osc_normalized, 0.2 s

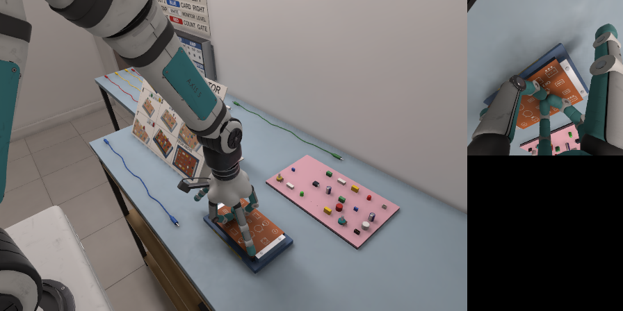R 473 85 840, 5 1 -100, 100 -2 5, 5, tips 0 -9 133, 106 -35 135, 7 9 133, -7 9 133, -107 -34 135. Base. Camera 195 -317 1403, 47 64 -61, 77 -63 -7

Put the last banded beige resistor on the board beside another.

[-0.002, 0.000, -0.010, 0.000, 0.000, 0.000, 0.98, 0.000, 0.000, 0.000, 0.000, 0.000, 0.000, 0.000, 0.000, 0.000, 0.000, 0.000, 0.000, 0.000, 0.000, 0.000, 0.000, 0.000, 0.000]
